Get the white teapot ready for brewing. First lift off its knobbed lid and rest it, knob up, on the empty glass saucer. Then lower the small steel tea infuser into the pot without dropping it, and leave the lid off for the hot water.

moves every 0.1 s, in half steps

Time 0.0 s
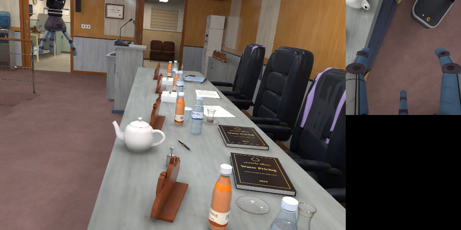C516 R371539592500600500400500491142t500418647i571541647m429541647e367478568

hold
R506500499500502500500t500506500i495497500m505497500
R516500498500508500500t500512500i490494500m510494500
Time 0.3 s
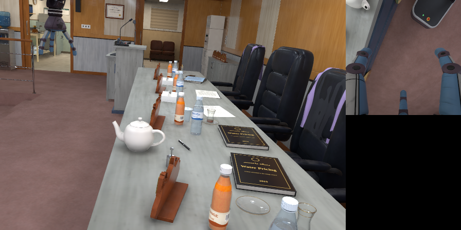C516 R371539592500600500400500492142t500420647i569540647m431540647e367478568

R536500495502516500500t500511500i490494500m510494500
R555500492502524500500t500509499i491495499m509495499
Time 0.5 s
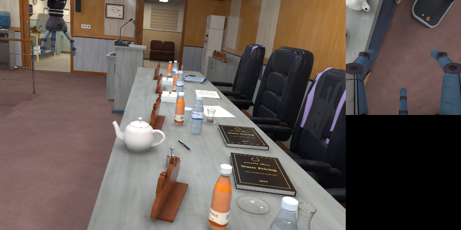C516 R373539592500600500400500495126t500429647i561535647m439535647e368478567

R577500489506532499500t500506500i491495500m509495500
R593500486510538499500t500505500i490495500m510495500
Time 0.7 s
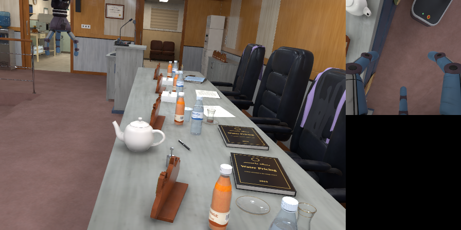C516 R378539591500600501400500502115t500433647i556533647m444533647e373478566

R607498482514544496500t500506500i490494500m510494500
R612498481518546495500t500507500i490494500m510494500
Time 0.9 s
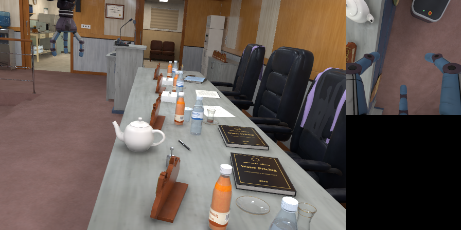C516 R386539590501600505401500514104t500437647i550529647m450529647e379478563

R614496481519548495500t500508500i490494500m510494500
R614494481521548495500t500508500i490494500m510494500
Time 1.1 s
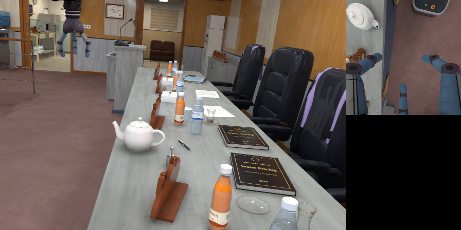C516 R395539589503600509404500527092t500441647i544526647m456526647e385478559

R612492481523548494500t500508500i490494500m510494500
R612492481523546494500t500508500i490494500m510494500
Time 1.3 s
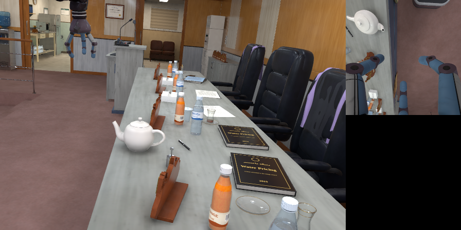C516 R405538587506599515408500539079t500446647i538522647m461522647e391478555

R612490481523546494500t500508500i489494500m511494500
R614488481523546494500t500511500i489494500m511494500
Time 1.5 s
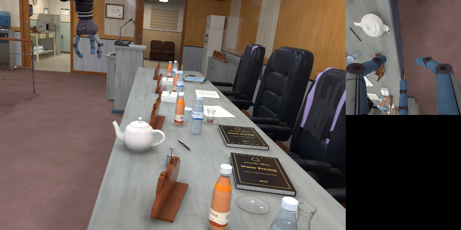C516 R414538586509598520414498551066t500452647i533519647m467519647e397478551

R614488481521544495500t500512500i495497500m505497500
R612488481519544495500t500512500i495497500m505497500
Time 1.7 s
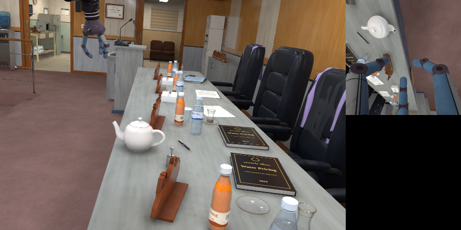C516 R423537584513596525421495561053t500459647i527516647m473516647e402478547

R613490483518544497500t500512500
R613492483514544500500t500504499i493496498m507496498
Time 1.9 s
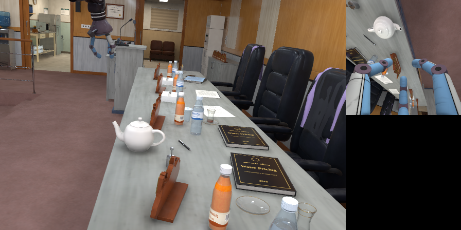C516 R432536583517594528428493569045t500466647i525515647m475515647e408478545

R615494483512542502500t500513495i481489491m519489491
R615496483509542503500t500502500i499499500m501499500
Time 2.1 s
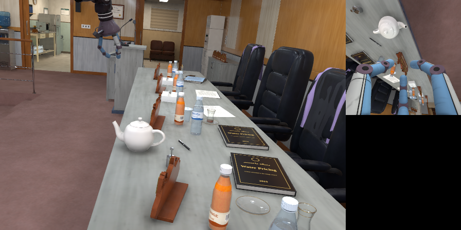C516 R441535582520594529437490577032t500470645i519511644m481511644e414478543

R615498483507542505500t500508499i494496498m506497498
R615500483505542505500t500498502i510506504m490506504
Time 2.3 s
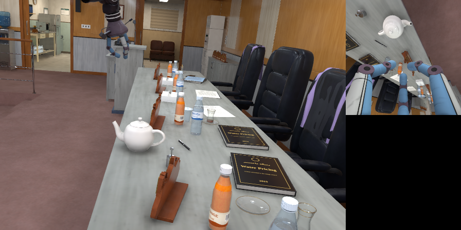C516 R450535580522593529447487584027t500474645i517510644m483510644e421478543

R609500486505538505500
R597500486505534505500
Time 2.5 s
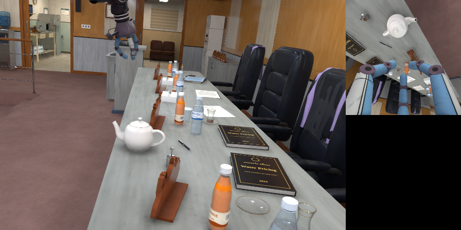C516 R459535579524593527457485589034t500474646i521512646m479512646e428478543

R579500488505528503500
R559500491503522504500
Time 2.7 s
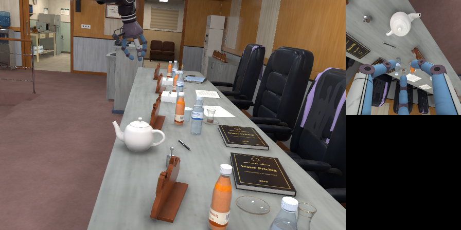C516 R466535578524593527464483592038t500473646i523514646m477514646e434478543

R538500494502514502500
R520500497
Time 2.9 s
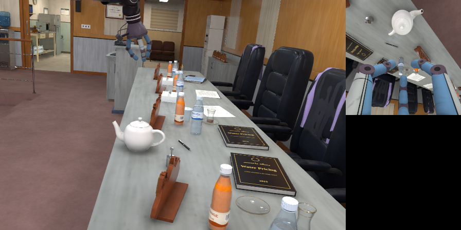C516 R470535577525593526469482593039t500473646i524514646m476514646e437478543

hold
hold
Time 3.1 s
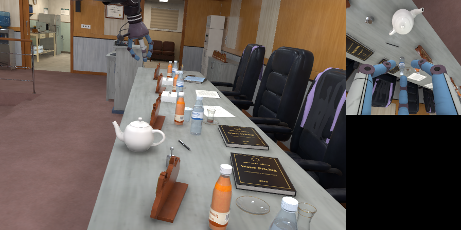C516 R471535577525593526470482594039t500473646i524514646m476514646e438478543

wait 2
R500506500
R500514500e500514500
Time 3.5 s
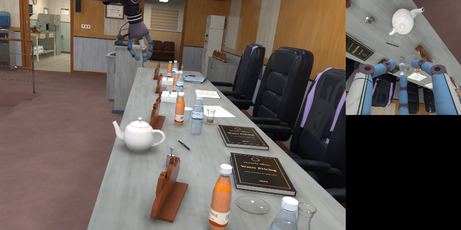C516 R471535577525593526470482594039t500473646i524514646m476514646e438478543

R500526500e500526500
R500538502e500540502
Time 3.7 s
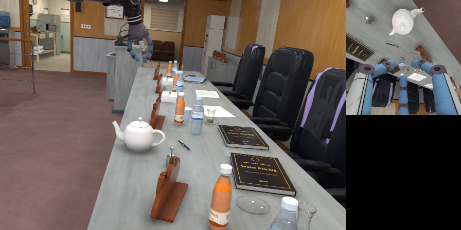C516 R471537577525593526470482594039t500473646i524514646m476514646e438479543

R500552502e500548502
R500564500e503556504
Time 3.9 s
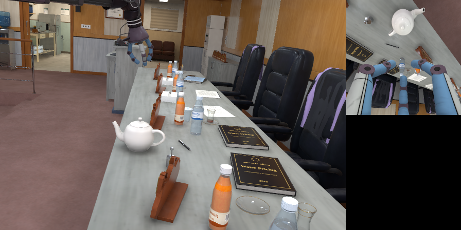C516 R471540577525593526470482594039t500473646i524514646m476514646e438483543

R500574500e505560505
R500574500e505562505
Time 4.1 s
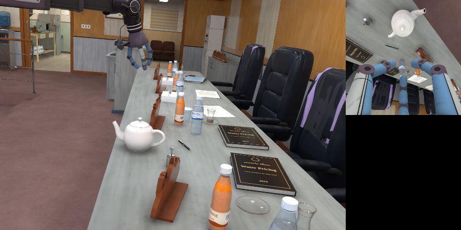C516 R471545577525593526470482594039t500473646i524514646m476514646e438488543

R500574500e503562504
R500572500e500562502
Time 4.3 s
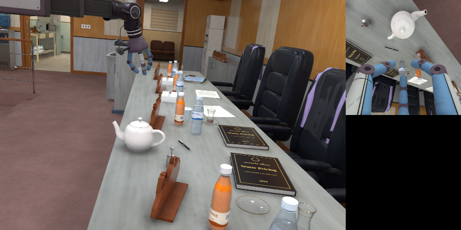C516 R471550577524594525470483594039t500473646i524514646m476514646e439493543

R500570500e500562500
R500574500e500562502
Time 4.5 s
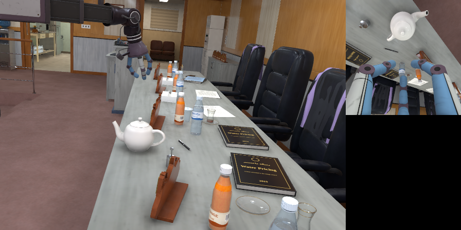C516 R471555577524594525470483594039t500473646i524514646m476514646e439498543

R500574500e500562502
R500572500e500562502
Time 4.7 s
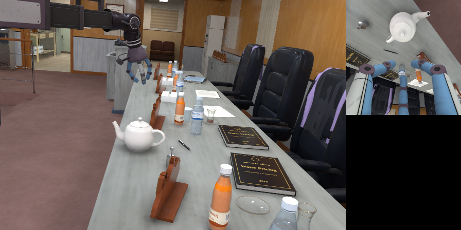C516 R471561577524594525470483594039t500473646i524514646m476514646e439503544

R500572500e500562500
R500572500e500562500
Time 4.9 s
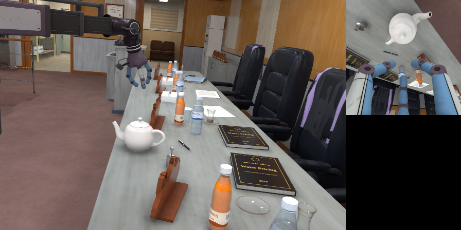C516 R471566577524594525470483594039t500473646i524514646m476514646e439508544

R500572500e500562500
R500574500e500562502
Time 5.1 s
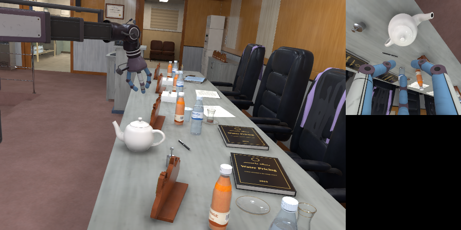C516 R471570577524594525470483594039t500473646i524514646m476514646e439513544

R500572500e500562500
R500572500e500562500
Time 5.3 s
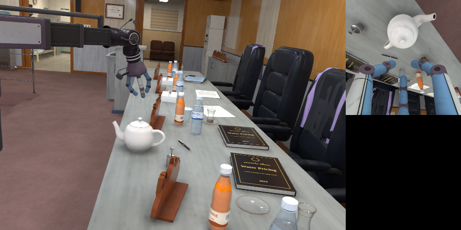C516 R471576577524594525470483594039t500473646i524514646m476514646e439518544

R500572500e500562500
R500572500e500562500
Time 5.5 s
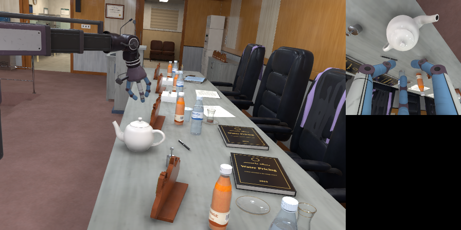C516 R471580577524594525470483594039t500473646i524514646m476514646e439523544

R500570500e500562500
R500572500e500562500
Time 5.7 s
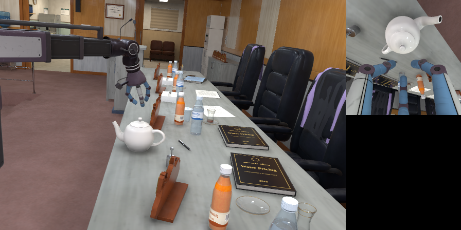C516 R471585577524594525470483594039t500473646i524514646m476514646e439528543

R500568500e498562500
R500562500e495562497
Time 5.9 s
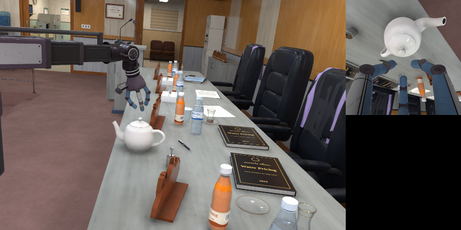C516 R471590577524594525470483594039t500473646i524514646m476514646e439533543

R500550500e495552497
R498536500e495538497
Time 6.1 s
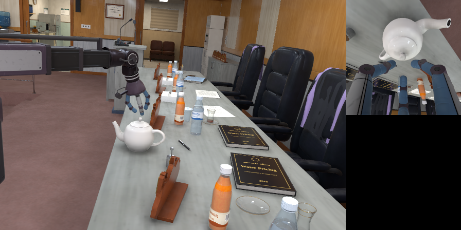C516 R471595577525593526470482594039t500473646i524514646m476514646e438538543

hold
R500508500
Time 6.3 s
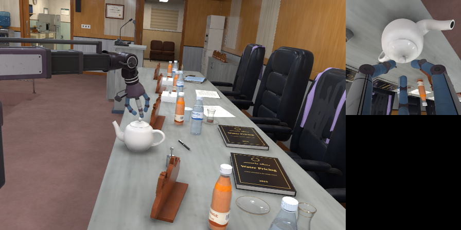C516 R471597577525593526470482594039t500473646i524514646m476514646e438540543

hold
hold
R500504500
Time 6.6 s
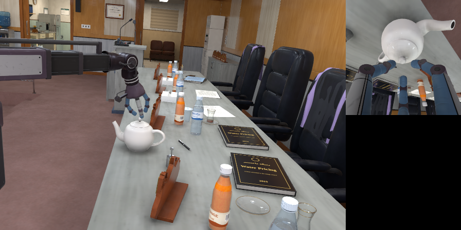C516 R471597577525593526470482594039t500473646i524514646m476514646e438540543

R500516500e500516500
R500528500e500528500
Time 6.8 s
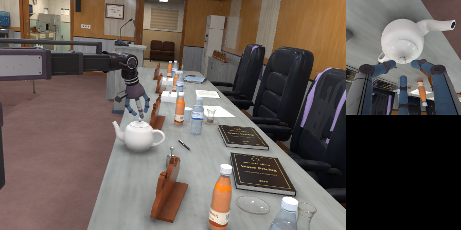C516 R471598577525593526470482594039t500473646i524514646m476514646e438541543

R500536500e500536500
R500530500e500530500
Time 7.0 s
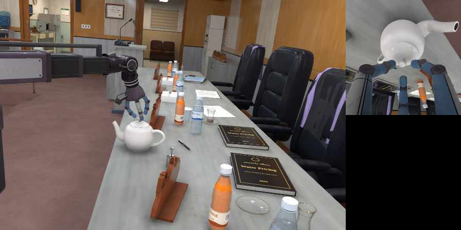C516 R471601577525593526470482594039t500473646i524514646m476514646e438543543

hold
hold
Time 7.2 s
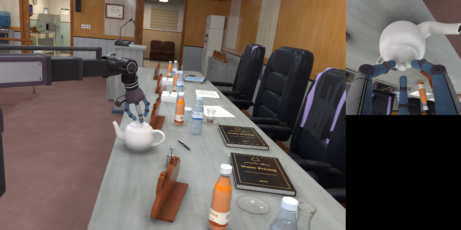C516 R471603577525593526470482594039t500473646i524514646m476514646e438545543

hold
hold
R497500496t500504500i496498500m504498500
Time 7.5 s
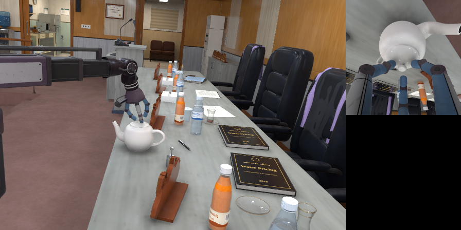C516 R471603577525593526470482594039t500473646i524514646m476514646e438546543

R497500490
Rt500504500i496498500m504498500
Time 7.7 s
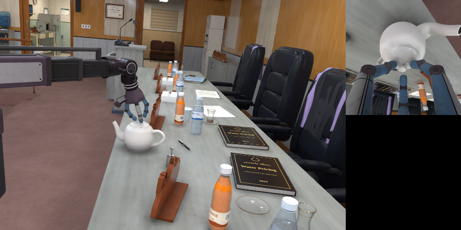C516 R471603576525593526470482594032t500476646i521512646m479512646e438546542

Rt500504500i496497500m504497500
Rt500504500i496497500m504497500
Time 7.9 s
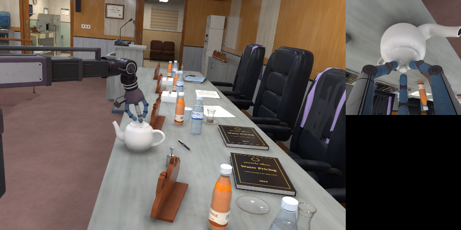C516 R471603576525593526470482594028t500478646i519511646m481511646e438546542

Rt500504500i496497500m504497500
Rt500504500i496498500m504498500
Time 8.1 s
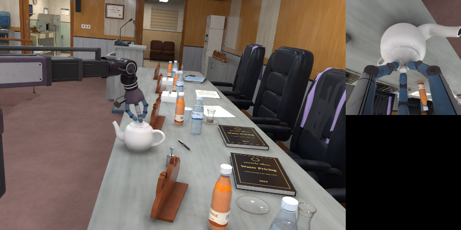C516 R471603576525593526470482594022t500481646i517509646m483509647e438546542

Rt500504500i496498500m504498500
Rt500504500i496498500m504498500
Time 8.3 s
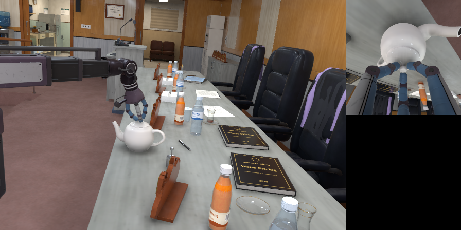C516 R471603575525593526470482594018t500483646i514508647m485509647e438546542

Rt500499500i496498500m500500499
Rt500502499i497498498m504498498
R500500500t500505498i493496496m509495496
